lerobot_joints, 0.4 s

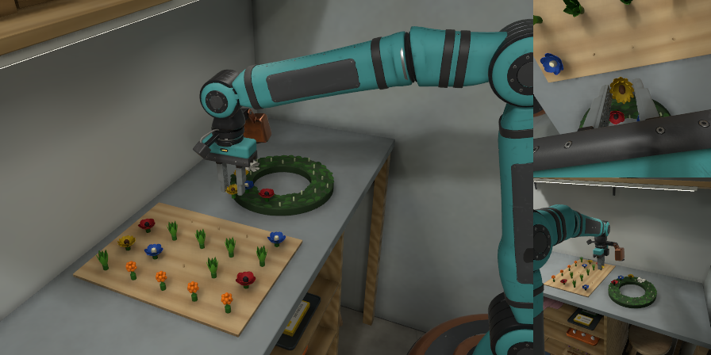R joints -19 7 98 0 75 95, 685 210 111, 0 0 -100, 97 23 0, 31. Camera 35 915 692, 53 -68 -51, -80 -60 -4
{"j1.pos": -18.6, "j2.pos": 6.6, "j3.pos": 98.3, "j4.pos": 0.1, "j5.pos": 74.8, "j6.pos": 95.4, "grip.pos": 28}

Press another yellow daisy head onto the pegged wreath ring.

{"j1.pos": -10.3, "j2.pos": -0.5, "j3.pos": 107.3, "j4.pos": 0.3, "j5.pos": 73.0, "j6.pos": 94.0, "grip.pos": 28}
